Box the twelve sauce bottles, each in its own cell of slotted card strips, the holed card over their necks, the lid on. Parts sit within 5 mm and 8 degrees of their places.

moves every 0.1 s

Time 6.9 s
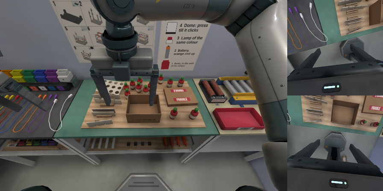C548 R488572309500600500600500500128e567515337 L384596319516598505598484492128e334530240 E500548

L499523514503509493500e493550509
L502525517504511493500e494551512
L507526519504513492500
L511527522504514493500
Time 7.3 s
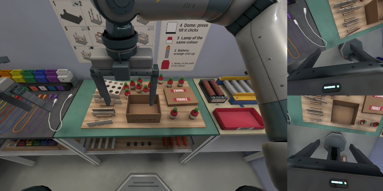C548 R488572309500600500600500500128e567514337 L384604325526596507595476480128e332545243 E500548

L516527524504516493500e502551530
L521527527504517494500e505548535
L525525530504519495500e508543540
L530523532505520496500e511538545
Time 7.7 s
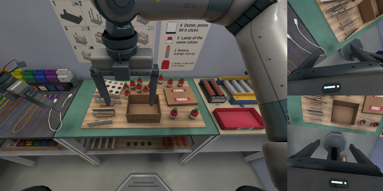C548 R488572309500600500600500500128e567514337 L389612333534594505588470462128e334560252 E500548

L533521533505521497500e514533549
L536518534505522498500e517530552
L538515534505523499500e519523554
L539512535506524501500e522517556
